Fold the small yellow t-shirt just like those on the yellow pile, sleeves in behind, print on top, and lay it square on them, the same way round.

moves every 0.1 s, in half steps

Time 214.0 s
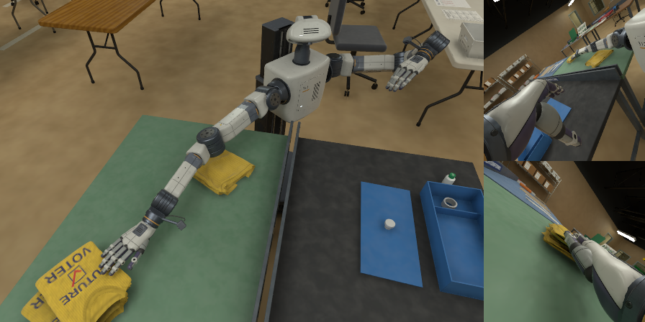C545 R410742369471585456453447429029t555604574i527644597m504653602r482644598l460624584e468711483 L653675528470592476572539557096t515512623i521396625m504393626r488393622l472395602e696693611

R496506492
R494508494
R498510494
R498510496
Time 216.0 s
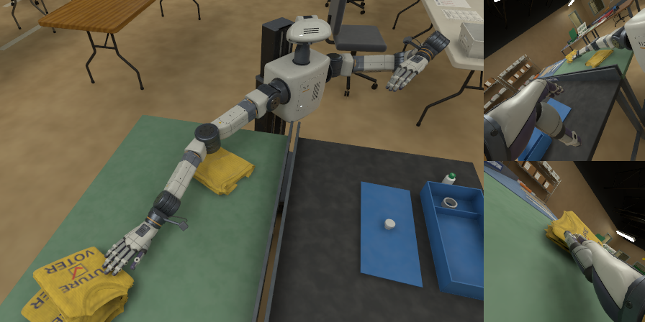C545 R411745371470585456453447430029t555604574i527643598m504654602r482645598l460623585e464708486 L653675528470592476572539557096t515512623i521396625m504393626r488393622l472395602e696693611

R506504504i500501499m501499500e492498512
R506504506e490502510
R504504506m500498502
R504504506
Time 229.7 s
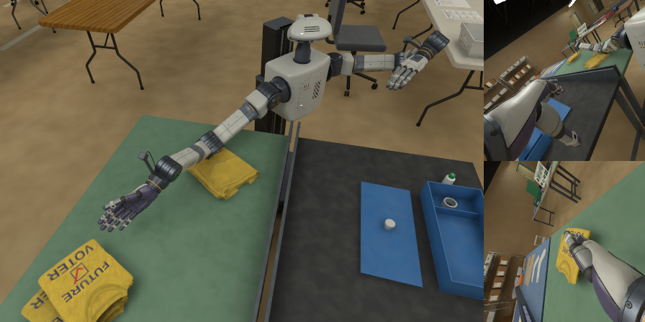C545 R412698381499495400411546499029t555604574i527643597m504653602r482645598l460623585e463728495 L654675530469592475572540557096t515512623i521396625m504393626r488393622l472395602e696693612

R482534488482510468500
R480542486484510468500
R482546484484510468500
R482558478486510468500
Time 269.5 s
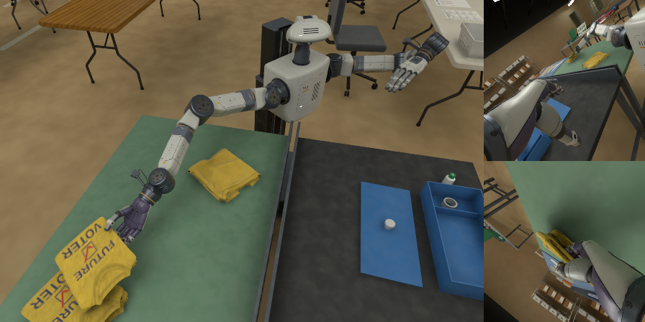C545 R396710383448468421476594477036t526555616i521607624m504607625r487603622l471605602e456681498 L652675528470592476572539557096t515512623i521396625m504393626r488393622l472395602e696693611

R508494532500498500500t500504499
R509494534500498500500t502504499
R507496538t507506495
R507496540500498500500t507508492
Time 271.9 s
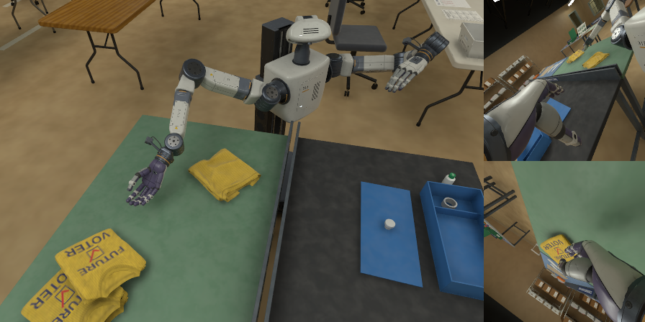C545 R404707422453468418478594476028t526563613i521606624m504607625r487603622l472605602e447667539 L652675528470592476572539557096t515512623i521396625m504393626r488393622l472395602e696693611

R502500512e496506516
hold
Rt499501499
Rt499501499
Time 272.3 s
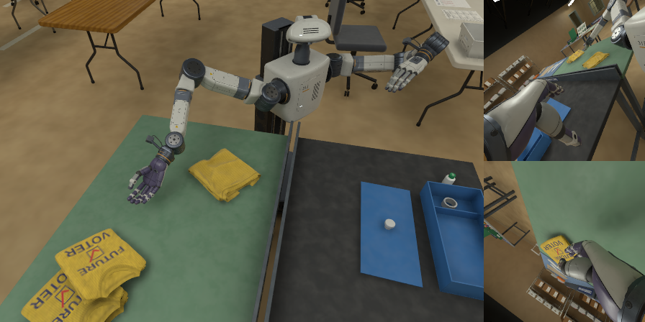C545 R404707423453468418478594476028t527563613i521606624m504607625r487603622l472605602e446668541 L652675528470592476572539557096t515512623i521396625m504393626r488393622l472395602e696693612

hold
Rt500501499
Rt501500500
hold
hold
Rt499500500
Rt499500500
hold
hold
Rt501500500
hold
hold
Rt499500500
Rt499500500
Rt500500499
Rt500501500
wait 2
Rt499499501
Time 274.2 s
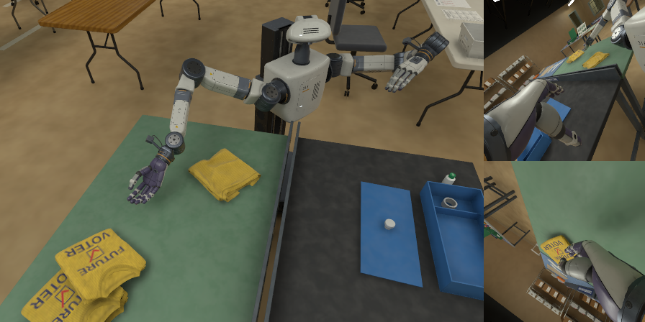C545 R404707423453468418478594476027t526564613i521606624m504607625r487603622l472605602e446668541 L652675528470592476572539557096t515512623i521396625m504393626r488393622l472395602e696693612

Rt500499500
hold
hold
Rt500501499
Rt501501499
hold
hold
Rt499500500
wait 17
Rt500498501l500498501
Rt502499501i500503499m500501500
Rt513506497i501511495m500509499r500504499l500499501
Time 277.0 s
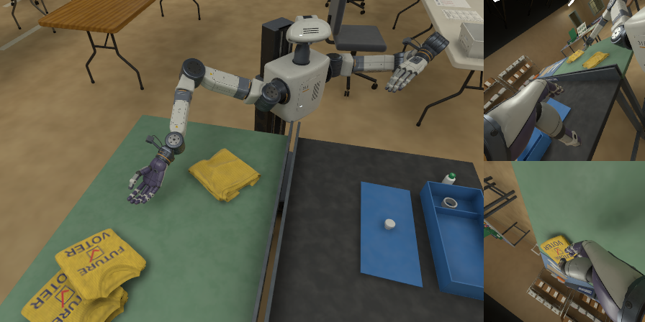C545 R404707423453468418478594476028t527564612i521607623m504607625r487603622l472603602e446668541 L652675528470592476572539557096t515512623i521396625m504393626r488393622l472395602e696693612

Rt528518486i504527484m500522495r499515495l498504498
Rt529529474i505529480m500538483r497528487l493512491
Rt518531468i504525479m500535479r496531483l490517486
Rt503524474r496522486l491512488
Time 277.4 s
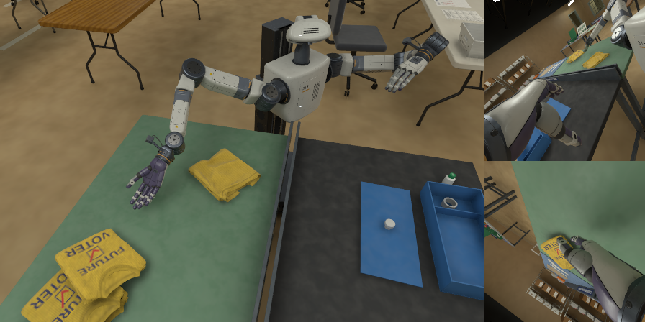C545 R404707423453468418478594476035t560590589i526637604m504644611r485630611l466614595e446668541 L652675528470592476572539557096t515512623i521396625m504393626r488393622l472395602e696693612

Rt497513485m500510491r498511491l495506494
Rt496506495r499507492l497503496
Ri500501499l499503496
R498500498498500498500
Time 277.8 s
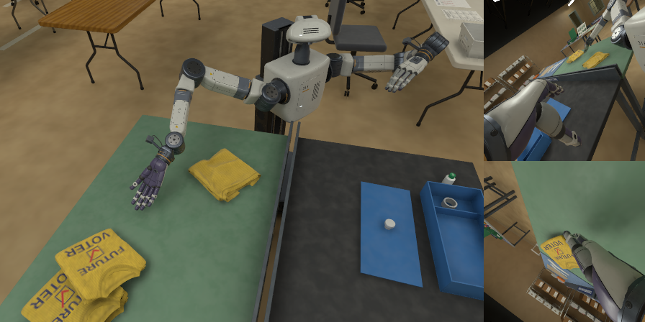C545 R404707423453468418478594476030t557603575i526643597m504654602r482644598l460622586e446668541 L652675528470592476572539557096t515512623i521396625m504393626r488393622l472395602e696693612

R494498496494502494500
R488494490488510486500
R478490482480518474500e496514478
R470486474467524460500e496518468
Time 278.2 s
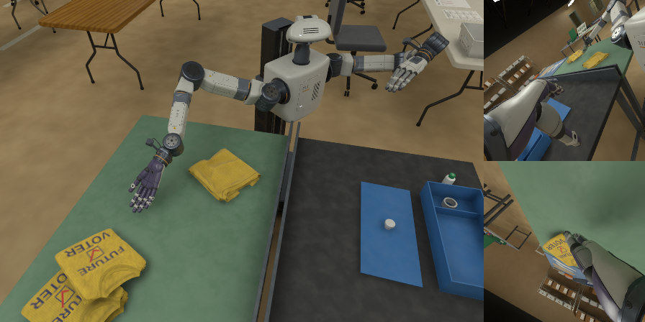C545 R401706422445466424486594469030t556604575i526643597m504654602r482644597l460623585e445670539 L652675528470592476572539557096t515512623i521396625m504393626r488393622l472395602e696693612

R464486469457530449500e493528462
R460490467449536439500e493536454
R459494465441542427500e495540448
R463502463435546417500e499542442
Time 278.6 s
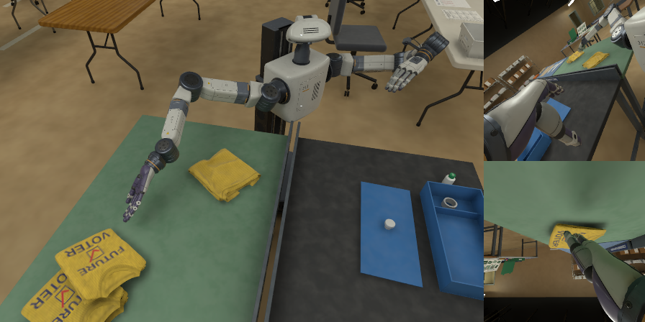C545 R392704416416475452512578438030t556604575i526643597m504654602r482644597l460623585e444677530 L652675528470592476572539557096t515512623i521396625m504393626r488393622l472395602e696693612

R471510460431548411500e503544438
R483520456427552405500e509544434
R495528454427552401500e513542432
R509534452426552399500e517538432
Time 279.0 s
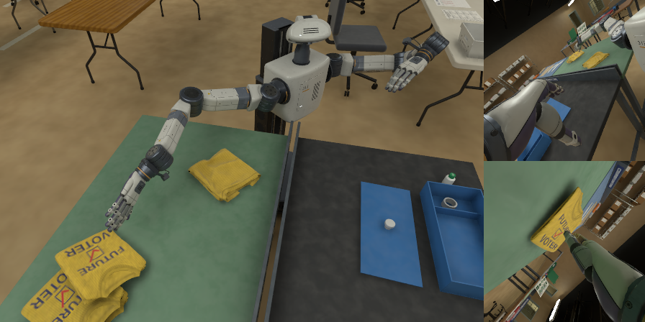C545 R388711407406532490516517403030t556604575i526643597m504654602r482644597l460623585e446686517 L652675528470592476572539557096t515512623i521396625m504393626r488393622l472395602e696693612

R521536452430552399500e521534438
R533536450435552401500
R541534449443548407500
R545532451451544415500
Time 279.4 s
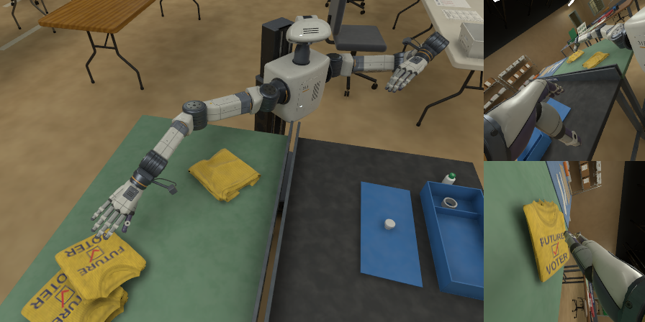C545 R396720397445583492476475406030t556604575i526643597m504654602r482644597l460623585e451693504 L652675528470592476572539557096t515512623i521396625m504393626r488393622l472395602e696693612

R543526457461538427500
R541520463469534436500
R534514471477526450500
R524508480483518466500
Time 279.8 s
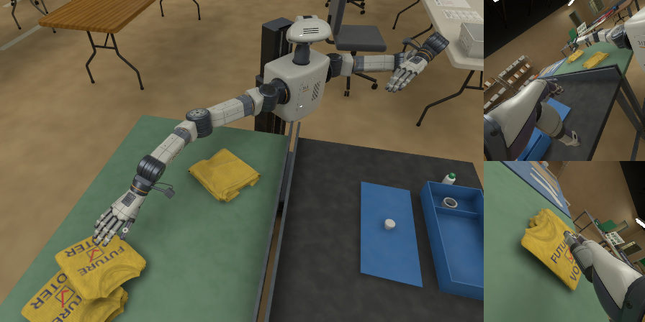C545 R406724390481597482445475420030t556604575i526643597m504654602r482644597l460623585e456696496 L653675528470592476572539557096t515512623i521396625m504393626r488393622l472395602e696693612

R512504490492510482500
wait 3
R500500500
hold
R498504498
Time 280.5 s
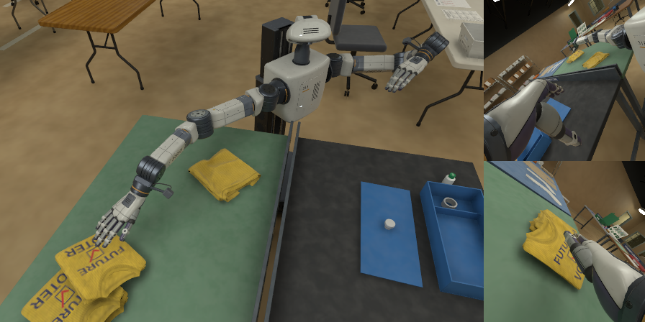C545 R407725389485597481442476422030t556604575i526643597m504654602r482644597l460623585e457696494 L652675528470592476572539557096t515512623i521396625m504393626r488393622l472395602e696693612

R496506494
R496510492
R494512492
R492516492
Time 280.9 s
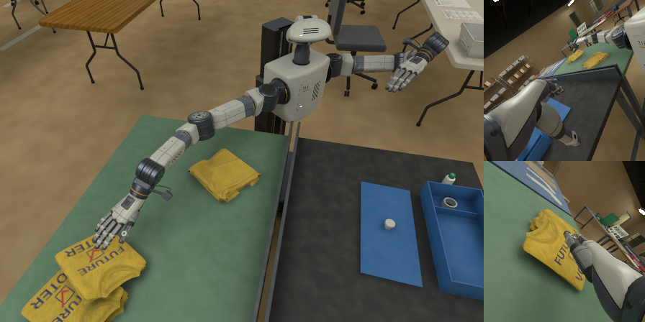C545 R406727388485597481442476422030t556604575i526643597m504654602r482644597l460623585e458697492 L652675528470592476572539557096t515512623i521396625m504393626r488393622l472395602e696693612

R492520490
R494524490
R494526490
R496526494
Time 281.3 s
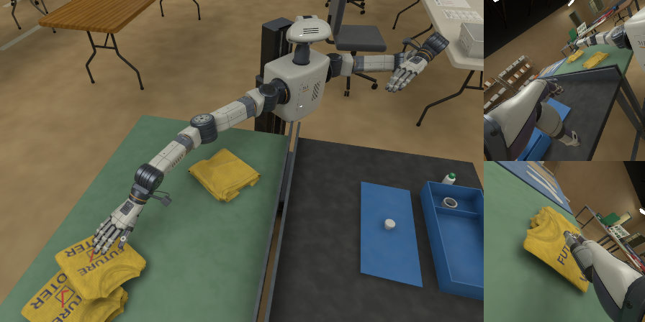C545 R404731386485597481442476422030t556604575i526643597m504654602r482644597l460623585e462698488 L652675528470592476572539557096t515512623i521396625m504393626r488393622l472395602e696693612

R498526498
R498524500
R498520500
R500518500
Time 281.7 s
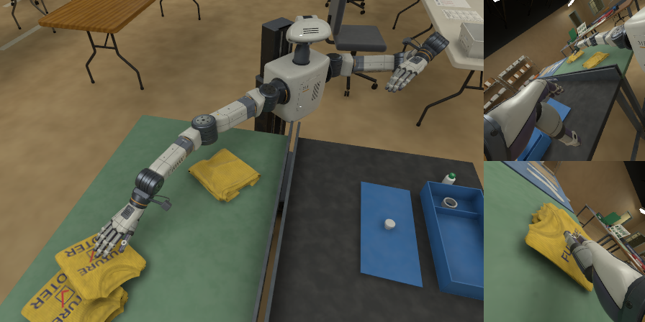C545 R404736386485597481442476422030t556604575i526643597m504654602r482644597l460623585e462698488 L652675528470592476572539557096t515512623i521396625m504393626r488393622l472395602e696693612

R500516500
R500512500
hold
R500504500
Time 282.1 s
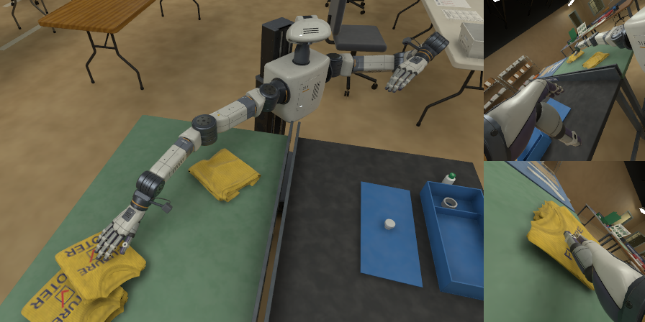C545 R404739386485597481442476422030t556604575i526643597m504654602r482644597l460623585e462699488 L652675528470592476572539557096t515512623i521396625m504393626r488393622l472395602e696693612

Rm501501499
hold
Rm501501498
Rm500499501
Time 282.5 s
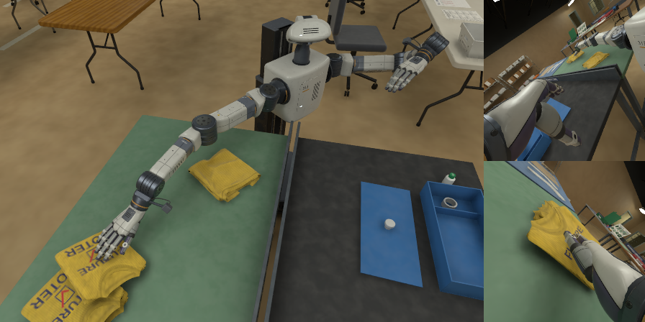C545 R404739386485597481442476422030t556604575i526643597m505655600r482644597l460623585e462699488 L652675528470592476572539557096t515512623i521396625m504393626r488393622l472395602e696693612

hold
hold
Rm500499501
R502502500
hold
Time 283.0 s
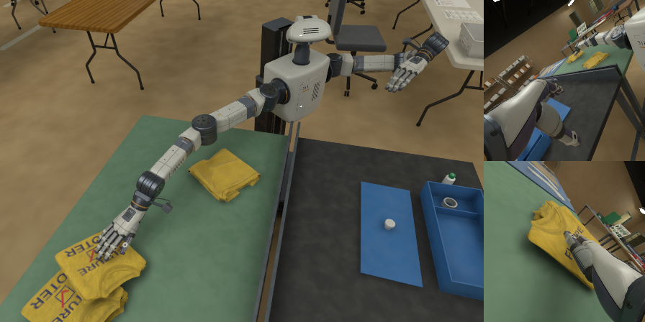C545 R404739386485597481442475422030t556604575i526643597m504654601r482644597l460623585e462699488 L652675528470592476572539557096t515512623i521396625m504393626r488393622l472395602e696693612

R500504500m500499501
R500504502
R502504504
R504502506m500498502
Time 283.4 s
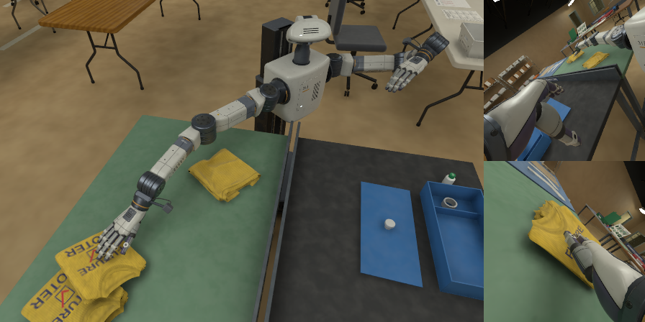C545 R405739386485597480442475422030t556604575i526643597m504655600r482644597l460623585e461698489 L653675528470592476572539557096t515512623i521396625m504393626r488393622l472395602e696693612

R504502508
R506502508m500498503
R508502508m500498503
R508502510
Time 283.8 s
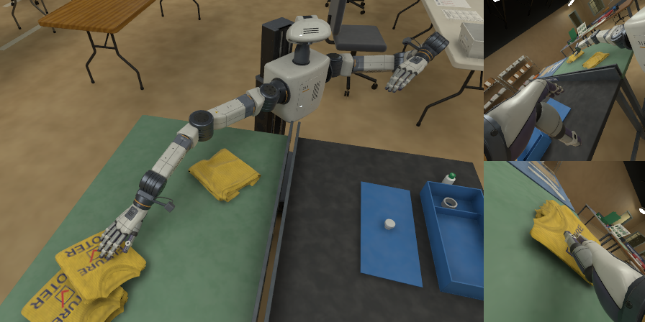C545 R406740388485597481442475422030t556604575i526643597m504654602r482644597l460623585e458697492 L652675528470592476572539557096t515512623i521396625m504393626r488393622l472395602e696693612

R508502512
R508502512
R510504512
R510504512
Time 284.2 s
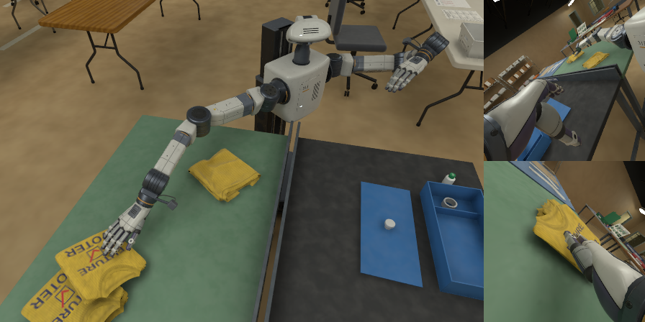C545 R407740390485597481442475422029t556604575i526643597m504653603r482644597l460623585e455695497 L652675528470592476572539557096t515512623i521396625m504393626r488393622l472395602e696693612

R510502512
R508502512m500499500
R508502512m500500499
R508502512m500501499
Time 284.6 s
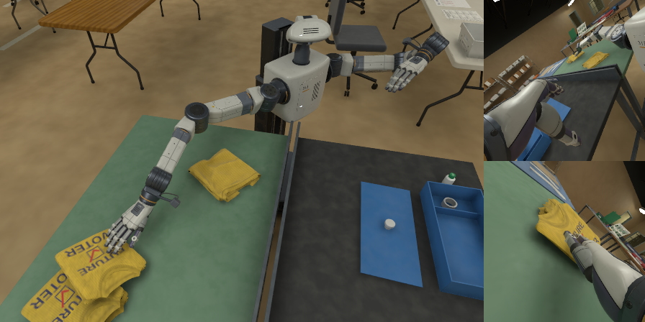C545 R409741392485597481442475422029t556604575i526643597m504652603r482644597l460623585e453693500 L652675528470592476572539557096t515512623i521396625m504393626r488393622l472395602e696693612

R508502510
hold
R502500502
hold
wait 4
